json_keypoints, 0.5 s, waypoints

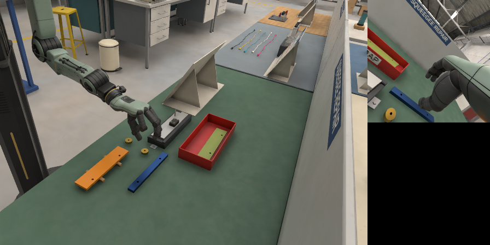R 352 -476 126, 21 -47 -86, 57 -66 49, 61, tips 19 16 148, 31 96 150, 8 97 150, -13 48 79. Base. Camera 118 -1179 712, 38 72 -57, 91 -41 10
{"arm": {"points": [327.8, -419.9, 229.7, 329.4, -449.2, 106.5, 375.6, -502.5, 146.4], "thumb": [19.4, 16.1, 148.3], "index": [30.7, 96.0, 150.1], "middle": [8.1, 96.6, 149.7], "ring": [-13.5, 48.4, 79.5]}, "base": [0.0, 0.0, 0.000]}

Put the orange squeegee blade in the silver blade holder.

{"arm": {"points": [165.1, -486.6, 211.5, 147.6, -482.7, 86.1, 197.1, -544.5, 103.5], "thumb": [19.4, 15.7, 148.3], "middle": [8.1, 96.9, 149.7], "ring": [-13.5, 48.6, 78.8]}, "base": [0.1, 0.0, 0.000]}
